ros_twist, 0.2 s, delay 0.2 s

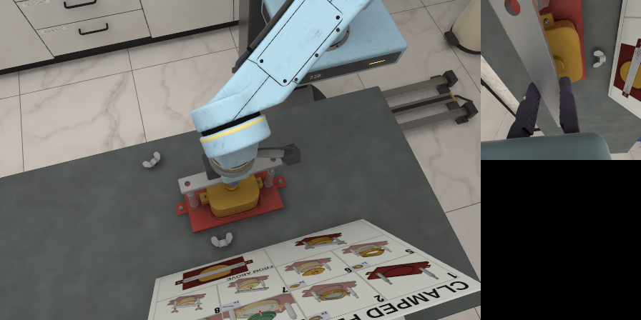R 480 -357 128, 1 0 -100, 100 2 1, 26. Camera 688 -409 708, -38 12 -92, 27 96 1

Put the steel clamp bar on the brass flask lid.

twist: {linear: {x: 0.004, y: -0.001, z: -0.021}, angular: {x: 0.00, y: -0.01, z: -0.04}}
gripper: {position: 0.000}
